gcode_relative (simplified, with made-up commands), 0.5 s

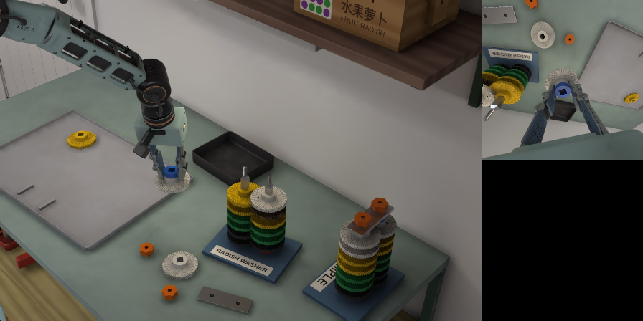R 574 23 201, 23 16 -96, -60 80 -1, 32. Base. Camera -165 -939 1116, 57 57 -59, 71 -70 0

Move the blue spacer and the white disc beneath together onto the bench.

G91 G1 X-2.3 Y-0.3 Z-114.1 A-0.2 B0.4 C12.0 S0.0
